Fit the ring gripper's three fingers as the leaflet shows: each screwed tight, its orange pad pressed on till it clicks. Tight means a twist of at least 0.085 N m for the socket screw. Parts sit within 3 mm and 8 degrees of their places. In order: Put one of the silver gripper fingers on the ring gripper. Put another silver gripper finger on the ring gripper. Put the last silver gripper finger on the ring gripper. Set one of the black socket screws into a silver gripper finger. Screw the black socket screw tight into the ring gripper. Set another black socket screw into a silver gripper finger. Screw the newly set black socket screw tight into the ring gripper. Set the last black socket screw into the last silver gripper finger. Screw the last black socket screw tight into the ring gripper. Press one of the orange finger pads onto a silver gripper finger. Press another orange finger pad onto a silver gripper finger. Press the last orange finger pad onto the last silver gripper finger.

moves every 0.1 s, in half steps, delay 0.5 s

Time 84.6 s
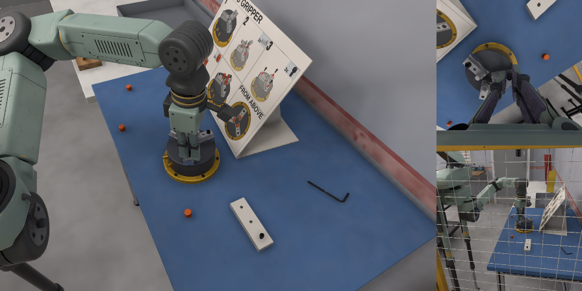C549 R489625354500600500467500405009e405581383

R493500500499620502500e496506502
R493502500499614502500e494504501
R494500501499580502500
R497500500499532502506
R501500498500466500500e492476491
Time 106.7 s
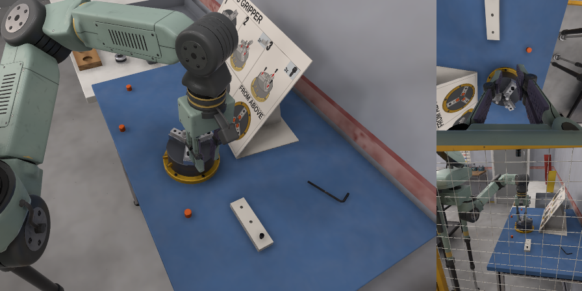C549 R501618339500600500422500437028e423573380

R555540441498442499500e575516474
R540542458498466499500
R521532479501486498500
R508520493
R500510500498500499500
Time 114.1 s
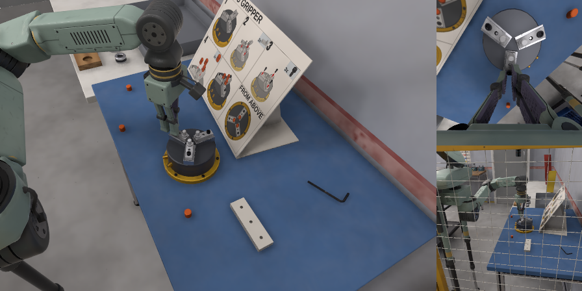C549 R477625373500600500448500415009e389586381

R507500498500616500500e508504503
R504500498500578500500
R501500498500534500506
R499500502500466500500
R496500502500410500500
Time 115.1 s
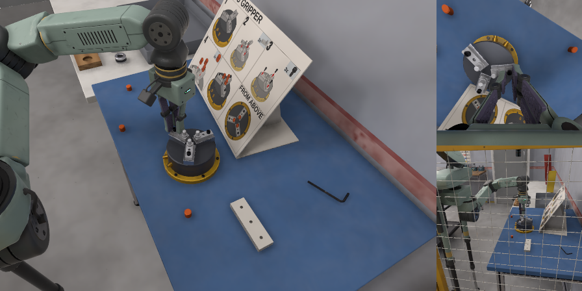C549 R479625374500600500416500554014e392586381

R494500495500376500500e494500498
R496500495500376500500e496502499
R499500494500386500500e497502500
R499500494500422500500e500506503
R500500497500468500492e502514507
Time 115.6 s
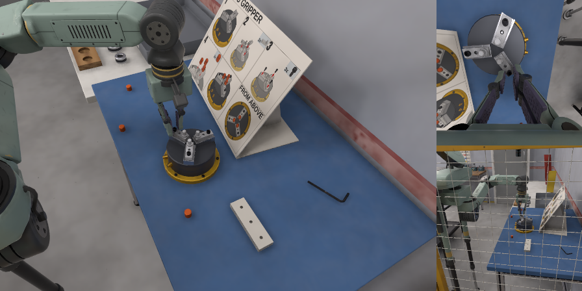C549 R477625374500600500413500450015e388577377

R500500503500536500500
R502500507500590500500
R504500505500616500500e514534518
R504500505500622500500e507512508
R506500505500622500497e506500502
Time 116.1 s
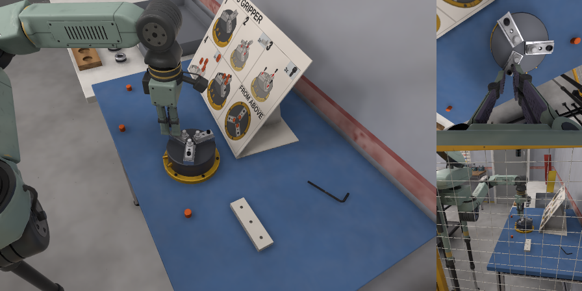C549 R476625372500600500496500400015e387578377

R506500502500622500500e504498501
R507500500500622500500e508504503
R507500500500624500500e506498502
R507500498498622499500e505504504
R505500496498612499500e504498501
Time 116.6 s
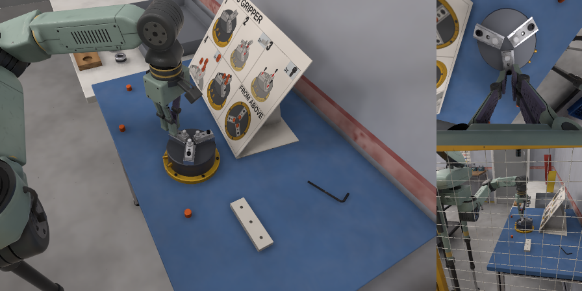C549 R477625374500600500423500437009e390585381

R505500496500580500500
R501500498500532500506
R497500500500466500500e493480490
R496500502500410500500
R494498501500384500500
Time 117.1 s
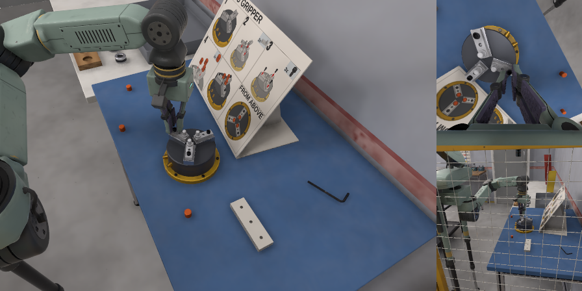C549 R479625374500600500405500532009e391586381

R492498501500378500500e487474485
R493500500500380500500e488492493
R494500498498378499500e489496494
R495500496500376500500e491502498
R495500496500380500500e496508502
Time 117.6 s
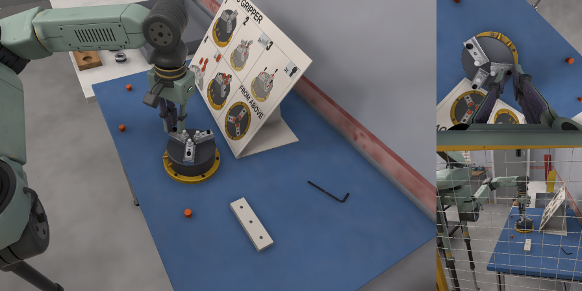C549 R479625374500600500407500536015e390582379

R496500495500382500500e496502499
R498500493500384500500e497504500
R499500494500420500500
R498500499500468500492
R500500503500534500500
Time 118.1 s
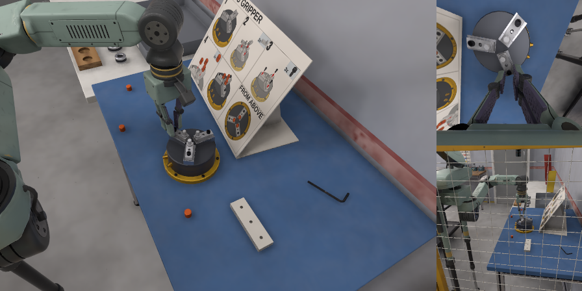C549 R477625373500600500428500431015e388578377

R502500504500590500500
R504500505500616500500
R505500506500624500500e512530517
R506500505500622500497e506498502
R506500502500622500500e506500502
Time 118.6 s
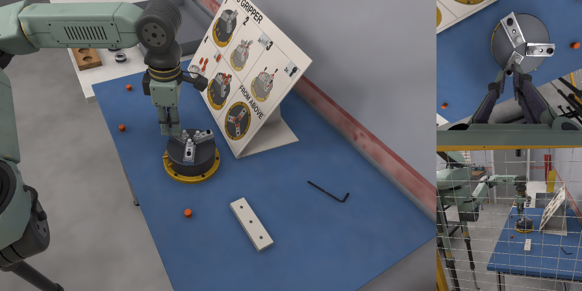C549 R476625372500600500498500400014e387578376

R507500500500622500500e506500502
R508500499500624500500e508502503
R507500498500620500500e508502503
R505500496500616500500e506502502
R504500495500582500500e501494498
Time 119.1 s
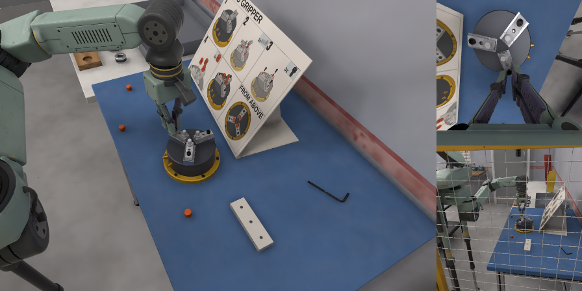C549 R477625374500600500416500446009e390585381

R501500498500534500506e499486494
R497500500498464499500
R494500501500408500500e485454476
R494500501500384500500e485456476
R493500502500378500500e488476486
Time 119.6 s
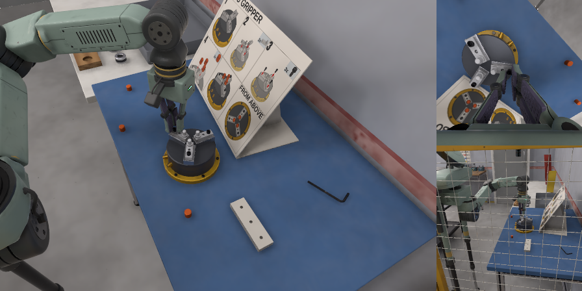C549 R479625374500600501418500557009e392585381

R493500500498378499500e491502498
R494500498498380499500e493510502
R495500496500378500500e494502498
R494498495500376500500e497500498
R495498494500376500500e495498496
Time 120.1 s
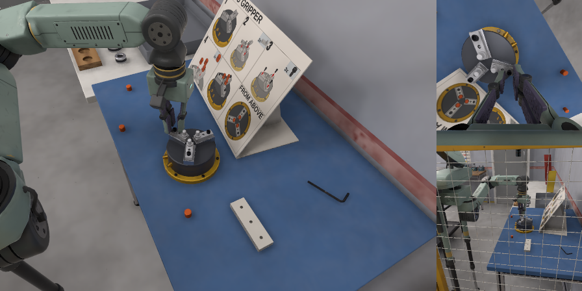C549 R478625374500600501400500503015e389577377

R498500493500386500500e498494496
R499502494500418500500
R500500497500460500500
hold
hold
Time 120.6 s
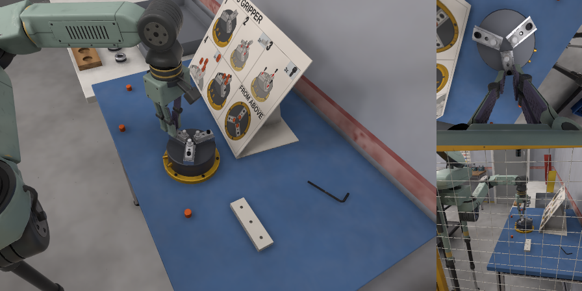C549 R477625373500600500444500417015e387578377

R502500501500500500500
hold
R500500500500508500492
R500500503500550500500
R501500506500594500500
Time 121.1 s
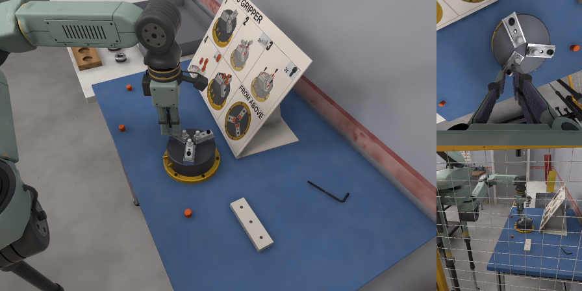C549 R476625372500600500502500400015e387575375

R502502507500616500500
R504502505500624500500e512532517
R505502504500622500500e511514509
R506502502500622500497e508502503
R506502502500620500500e508502503
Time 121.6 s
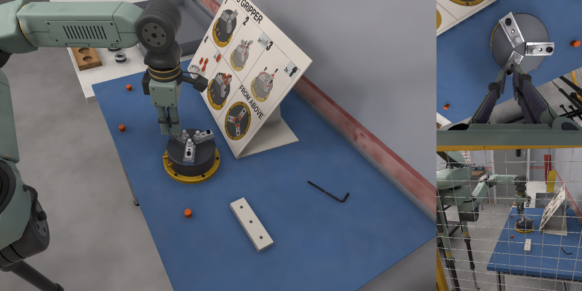C549 R476625373500600500478500402010e388581378

R507502500500622500500e509504505
R507502498500622500500e509498502
R507502498500616500500e508504503
R504502498500578500500e506502502
R501502498500532500506e500494497
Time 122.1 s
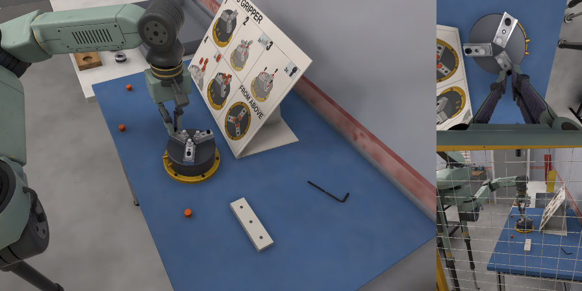C549 R477625374500600500406500466009e390585381

R497500500500466500500
R496502502500410500500e483454477
R493500502500382500500
R492498501500376500500e488472483
R493498500500378500500e491502498
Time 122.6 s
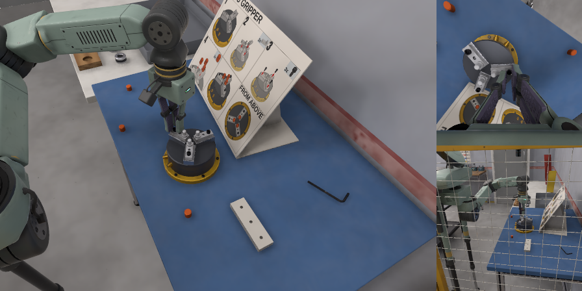C549 R479625374500600500422500562009e392585381

R494500498500380500500e493506500
R495500496500376500500e494502498
R496500495500380500500e496506502
R496500495500380500500e495496496
R498500493500384500500e497498498
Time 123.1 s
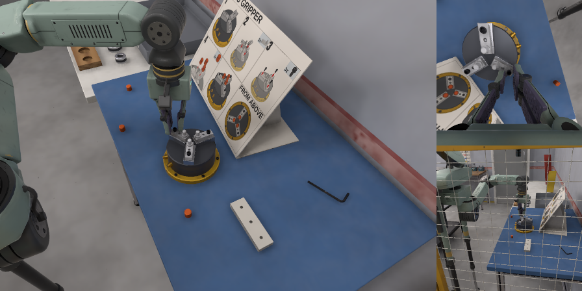C549 R478625374500600500400500491015e389577377

R499500494500422500500
R501500498500466500492
R500500503500534500500
R501500506500590500500
R504500505500618500500
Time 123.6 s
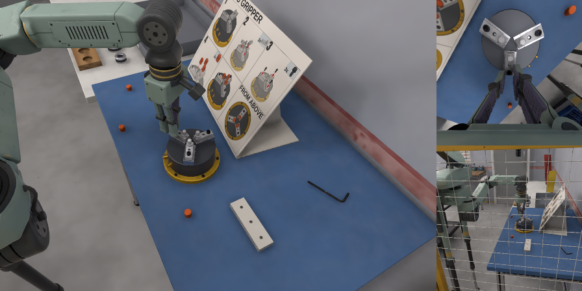C549 R476625373500600500474500404015e387577376

R504500505500624500500e511530516
R505500504500622500497e506506505
R506500502500620500500e505504504
R506500502500622500500e506500502
R507500500500624500500e506498502
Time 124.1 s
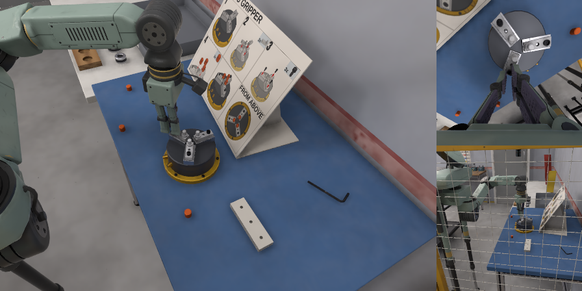C549 R476625373500600500468500405009e388581378

R507500498500620500500e504496501
R505500496500612500500e506502502
R504500498500578500500e504494498
R501500498500532500506e498484493
R497500500500466500500
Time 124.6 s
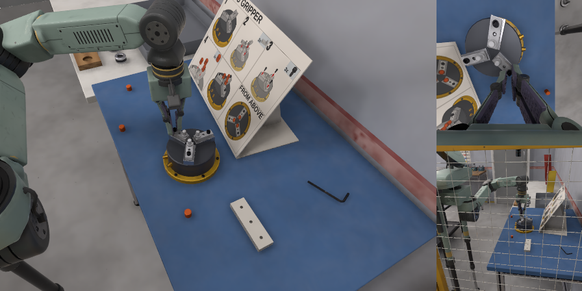C549 R478625374500600500401500488009e390585381

R494500501500410500500e485454476
R494500501498382499500e486468482
R494500501498376499500e490486490
R493500500500380500500e492500497
R493500500500380500500e494508501
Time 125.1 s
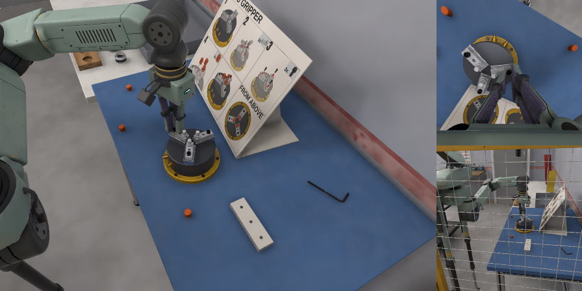C549 R479625374500600500422500562009e391584381

R495500496500380500500e492498497
R495500496500378500500e495496496
R496498495500378500500e497502500
R498500493500384500500e495496496
R499500494500420500500e498494496
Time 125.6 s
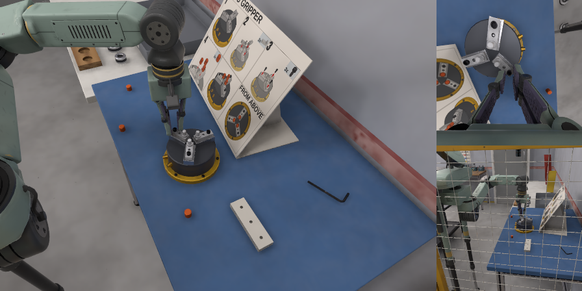C549 R477625374500600500408500460015e388578377

R500500497500468500492
R500500503500536500500e505530516
R501500506500590500500
R504502505500616500500
R504502505500622500500e513526513
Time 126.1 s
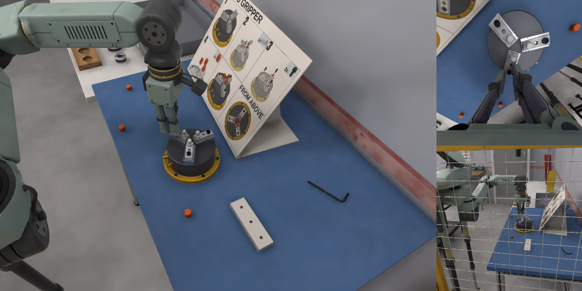C549 R476625373500600500484500401015e387577376

R505502504500624500497e506496499
R506502502500622500500e504498501
R507502500499624502500e508498503
R507502498499622502500e509502505
R507502498500622500500e508502503
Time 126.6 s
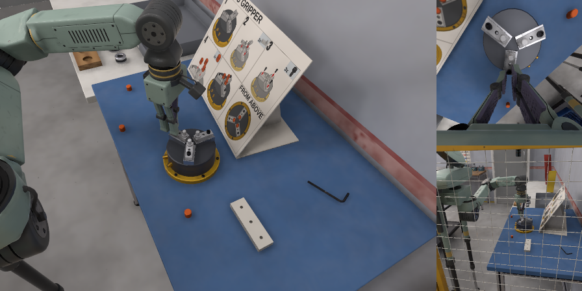C549 R476625373500600500448500414009e389585380

R505502496500614500500e506504502
R504502495500582500500e501494498
R500502497500534500506e498486493
R497502500500466500500
R494502501499410502500e485454476
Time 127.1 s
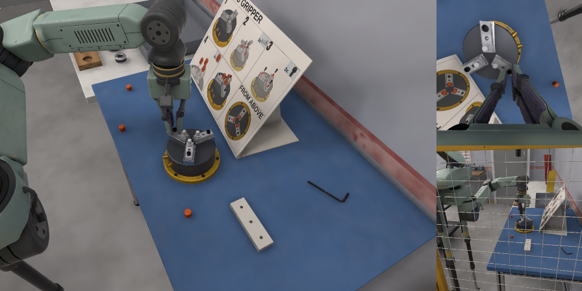C549 R478625374500600500402500520009e391586381

R494498501498384499500e486466482
R492498501500380500500e487480487
R493500500500380500500e491496495
R494500498500380500500e493506500
R495500496500380500500e494502498
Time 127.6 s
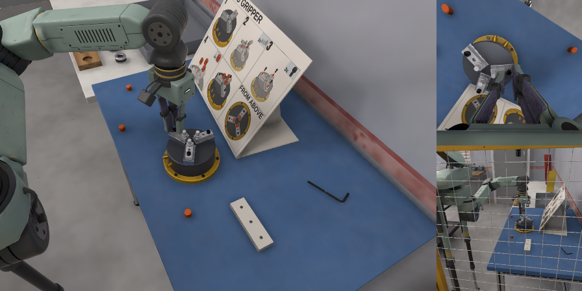C549 R479625374500600501416500554015e391583380

R495500496500376500500e494502498
R496498495500376500500e494498498
R498500493500384500500e495494496
R499500494500418500500
R500500497500460500500
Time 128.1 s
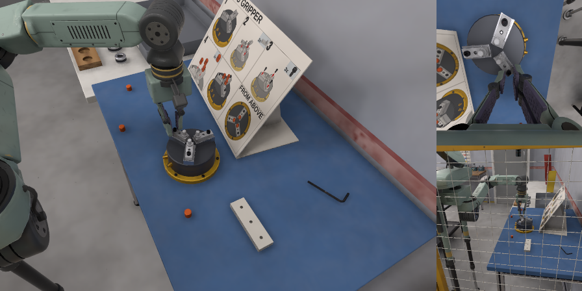C549 R477625374500600500419500441015e388578377

R500500500500486500500
hold
R500500500
hold
R500500500500508500492
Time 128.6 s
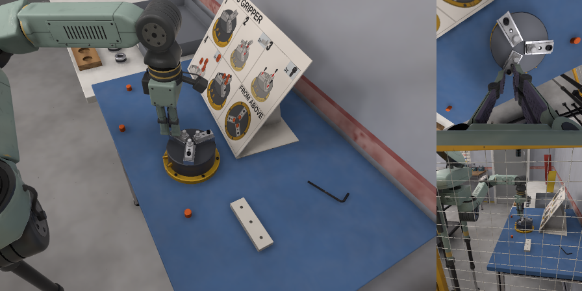C549 R476625372500600500496500400015e387576376

R500500503500550500500
R501500506500596500500
R504500505500616500500
R505500504500620500500e512532517
R506500502500622500497e508516509
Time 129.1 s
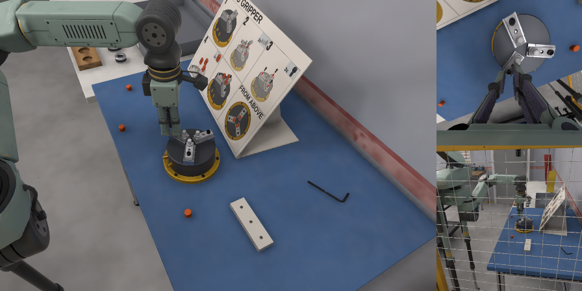C549 R476625372500600500502500400015e387575375

R506500502500622500500e508502503
R507500500500620500500e506500502
R507500498500624500500e506500502
R507500498499624502500e507494500
R505500496499616502500e509504505
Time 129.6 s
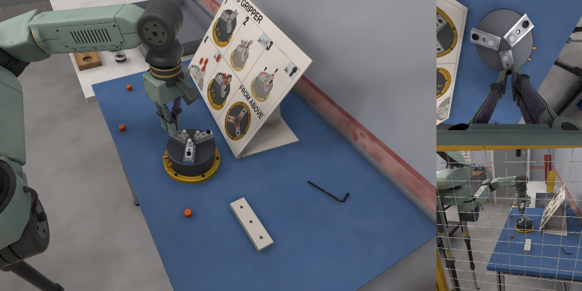C549 R477625374500600500422500437009e389585380

R504500495500580500500e505506504
R500500497498532499506e495494496
R497500498500466500500
R494500501499410502500
R493500502500382500500
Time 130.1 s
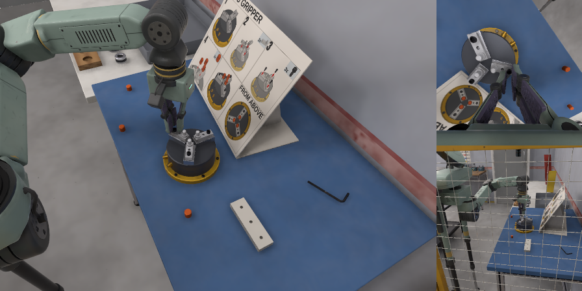C549 R479625374500600501414499550009e392586381

R493500502500376500500e485472483
R493500500500380500500e492498497
R494500498498378499500e493506500
R495500496500380500500e491502498
R495498494500380500500e494506501
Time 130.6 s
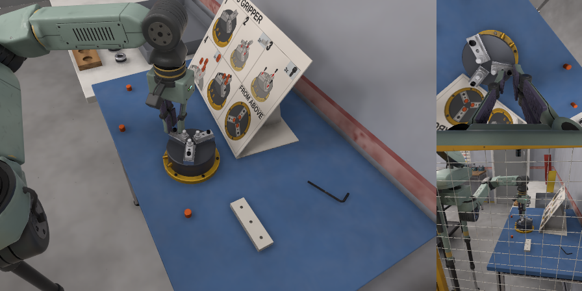C549 R478625374500600500401500513015e389578378

R496500495500380500500e495496496
R496500495500384500500e497498498
R498500496500420500500
R501500498500468500492
R500500503500536500500
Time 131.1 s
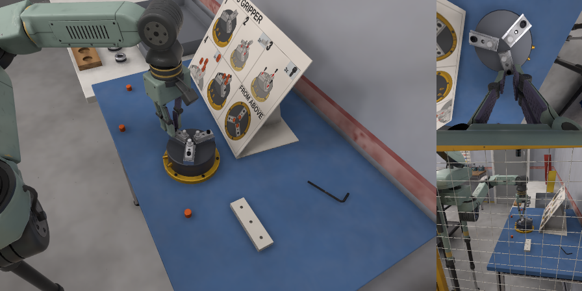C549 R477625373500600500435500424015e388578377

R502500504500592500500
R504502505500616500500
R505502504500622500500e512528514
R505502504500622500500e508504503
R506502502500624500497e508502503
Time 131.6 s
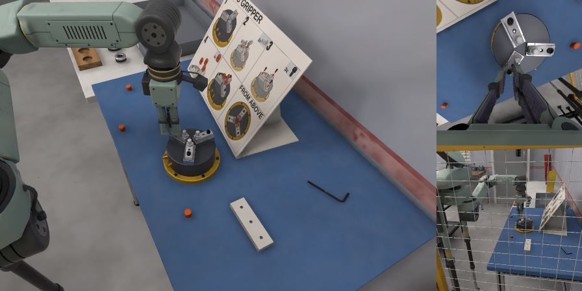C549 R476625372500600500495500400013e387577376

R507502500500622500500e508500503
R506502499500620500500e506500502
R507502498500622500500e507496500
R505502496500618500500e504498501
R504502495500582500500e503496500
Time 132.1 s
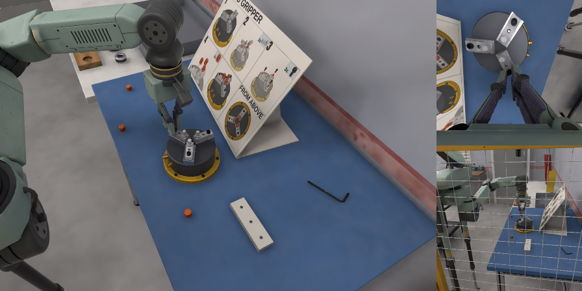C549 R477625374500600500410500456008e389585380

R500502497500534500507e499486494
R497502500500466500500
R494502501500410500500
R494500501500382500500e487466480
R492498501500378500500e491482488
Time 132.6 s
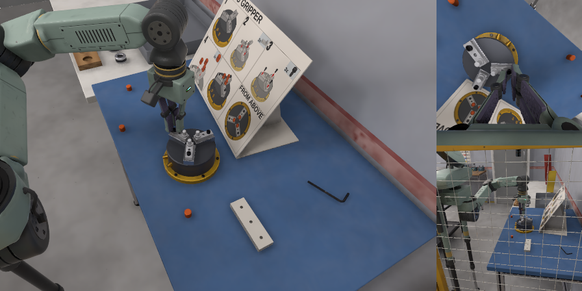C549 R479625374500600500418500557008e391585381

R493498500500378500500e492494494
R494500498500378500500e494506501
R495500496500380500500e492498497
R495500496500380500500e494494495
R495500494500376500500e496502499
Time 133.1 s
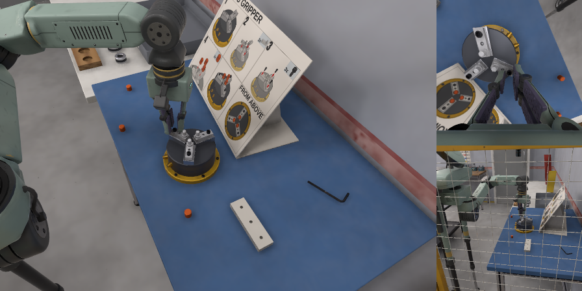C549 R478625374500600500400500503015e389578378

R498500493500386500500e497498498
R500500497500422500500e497496498
R501500498500468500492
R502500501500536500500e505530516
R501500506500590500500
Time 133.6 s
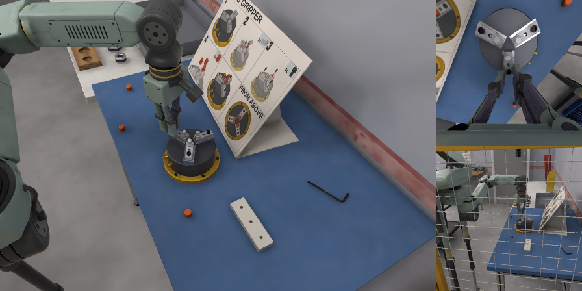C549 R476625373500600500454500411015e387577376

R504500505498616499500
R504500505500624500500e510526513
R505500504500622500497e506494499
R506502502500622500500e504498501
R507502500500624500500e506500502
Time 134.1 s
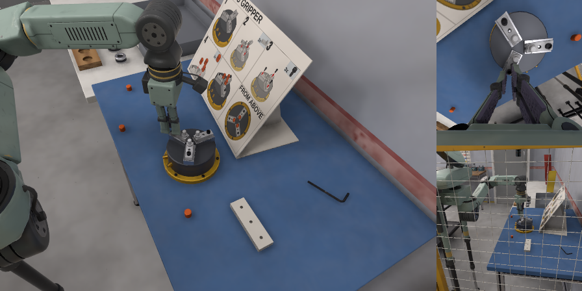C549 R476625373500600500478500402009e387579377

R506502499500624500500e508502503
R507502498500622500500e506500502
R505502496500614500500e502488497
R504502495500580500500e501488496
R500502497499532502507
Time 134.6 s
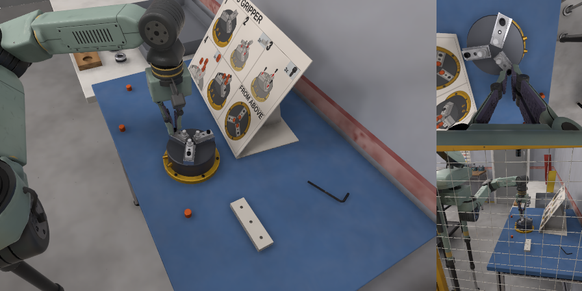C549 R478625374500600500403500476008e390586381

R496500499499466502500
R494500501500410500500e484456478
R494500501500384500500e483458477
R492500501500378500500e488478486
R493500500500378500500e492500497
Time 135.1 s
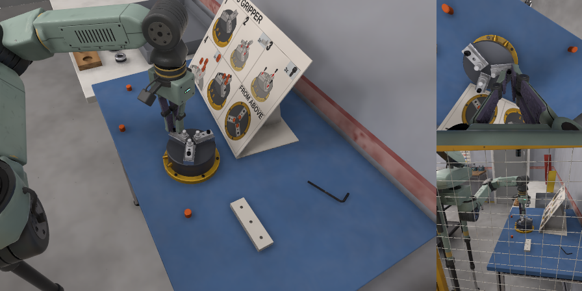C549 R479625374500600500421500562008e391584381

R494500498500378500500e494506501
R495500496500378500500e493504500
R495498496500378500500e493504500
R496498495500378500500e495498496
R498500493500386500500e496492495
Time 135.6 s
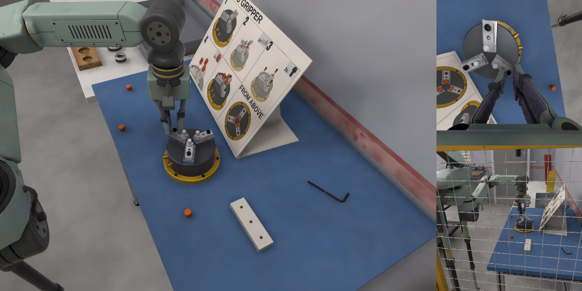C549 R477625374500600500402500481015e389577377

R499502494500422500500
R500500497500460500500
hold
R500500500500496500500
hold
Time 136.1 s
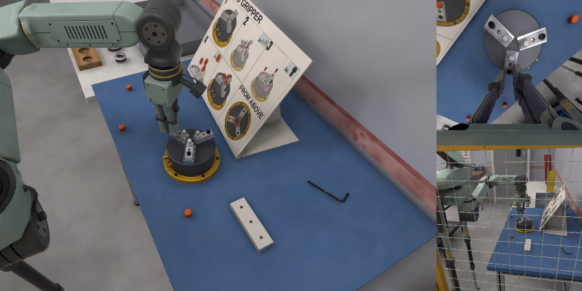C549 R476625373500600500474500403015e387578377

hold
R500500503500550500492
R502500507500600500500
R504502508500622500500
R505502506500622500500e512532517
R505500504500622500500e508516509
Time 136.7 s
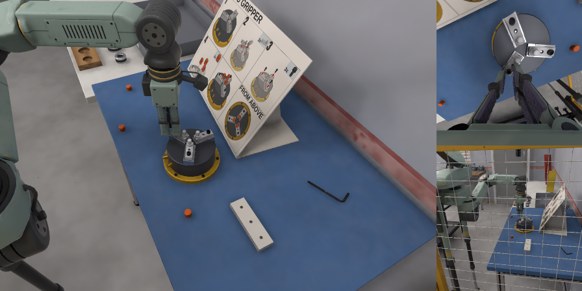C549 R476625372500600500502500400015e387575375

R506500502500620500500e508502503
R506500502500620500497e506500502
R507500500500624500500e506500502
R507500498500624500500e506492499
R505500496500616500500e508502503
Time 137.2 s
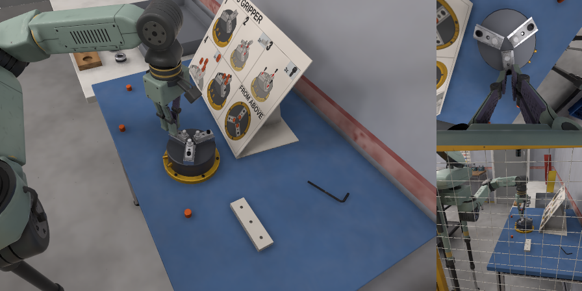C549 R477625374500600500430500429009e389585380

R504500498500578500500e505504504
R501500498500532500506
R497500500500466500500e490474487
R496500502500410500500
R493500502500384500500
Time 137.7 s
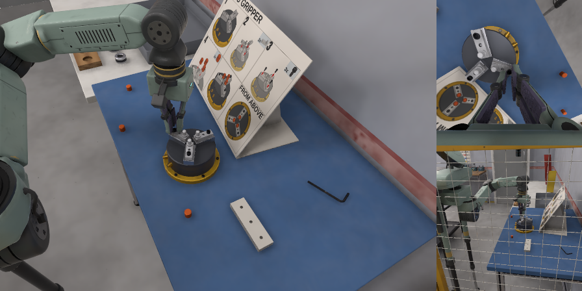C549 R479625374500600500409500542009e392585381

R492500501501376498500e485474483
R493500500501376498500e491498495
R494500498500376500500e493504500
R495500496500378500500e494500498
R496498495500378500500e494498498
